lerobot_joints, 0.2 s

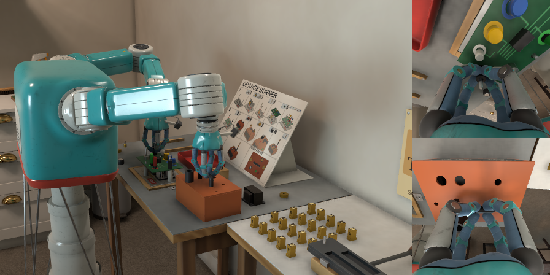R joints 89 78 -87 130 -85 75 19, 358 -270 110, 1 0 -100, -63 -77 0, 10, tips 0 -11 121, 13 0 122, 0 12 122, -13 0 122. L joints 91 40 -84 122 -88 81 2, 316 92 74, -5 5 -100, -13 -99 -4, 7, tips 0 8 122, 8 0 122, 0 -13 122, -13 0 122. Torso joints 391. Base. Camera -177 -1521 638, 37 88 -30, 92 -39 0
{"right_j1.pos": 89.4, "right_j2.pos": 77.7, "right_j3.pos": -86.9, "right_j4.pos": 130.5, "right_j5.pos": -85.4, "right_j6.pos": 75.1, "right_j7.pos": 19.4, "right_grip.pos": 8, "right_thumb_x.pos": 0.0, "right_thumb_y.pos": -11.3, "right_thumb_z.pos": 121.2, "right_index_x.pos": 12.7, "right_index_y.pos": 0.0, "right_index_z.pos": 122.0, "right_middle_x.pos": 0.0, "right_middle_y.pos": 12.5, "right_middle_z.pos": 122.4, "right_ring_x.pos": -12.9, "right_ring_y.pos": 0.0, "right_ring_z.pos": 122.1, "left_j1.pos": 90.6, "left_j2.pos": 39.7, "left_j3.pos": -84.3, "left_j4.pos": 122.4, "left_j5.pos": -88.3, "left_j6.pos": 80.6, "left_j7.pos": 2.5, "left_grip.pos": 6, "left_thumb_x.pos": 0.0, "left_thumb_y.pos": 7.6, "left_thumb_z.pos": 121.9, "left_index_x.pos": 7.8, "left_index_y.pos": 0.0, "left_index_z.pos": 121.8, "left_middle_x.pos": 0.0, "left_middle_y.pos": -13.2, "left_middle_z.pos": 122.2, "left_ring_x.pos": -12.5, "left_ring_y.pos": 0.0, "left_ring_z.pos": 121.8, "t1.pos": 391.4, "forward.pos": 0.0, "left.pos": 0.0, "turn_left.pos": 0.0}

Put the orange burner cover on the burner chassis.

{"right_j1.pos": 89.4, "right_j2.pos": 77.7, "right_j3.pos": -86.9, "right_j4.pos": 130.5, "right_j5.pos": -85.5, "right_j6.pos": 75.0, "right_j7.pos": 19.4, "right_grip.pos": 0, "right_thumb_x.pos": 0.0, "right_thumb_y.pos": 10.7, "right_thumb_z.pos": 105.5, "right_index_x.pos": -19.7, "right_index_y.pos": 0.0, "right_index_z.pos": 94.5, "right_middle_x.pos": 0.0, "right_middle_y.pos": -22.2, "right_middle_z.pos": 93.6, "right_ring_x.pos": 19.6, "right_ring_y.pos": 0.0, "right_ring_z.pos": 94.5, "left_j1.pos": 90.6, "left_j2.pos": 39.6, "left_j3.pos": -84.4, "left_j4.pos": 122.2, "left_j5.pos": -88.4, "left_j6.pos": 80.5, "left_j7.pos": 2.5, "left_grip.pos": 0, "left_thumb_x.pos": -2.0, "left_thumb_y.pos": -4.9, "left_thumb_z.pos": 113.9, "left_index_x.pos": -12.7, "left_index_y.pos": -6.5, "left_index_z.pos": 107.3, "left_middle_x.pos": -4.5, "left_middle_y.pos": 22.3, "left_middle_z.pos": 90.7, "left_ring_x.pos": 22.5, "left_ring_y.pos": -4.5, "left_ring_z.pos": 89.3, "t1.pos": 391.3, "forward.pos": 0.0, "left.pos": 0.0, "turn_left.pos": 0.0}
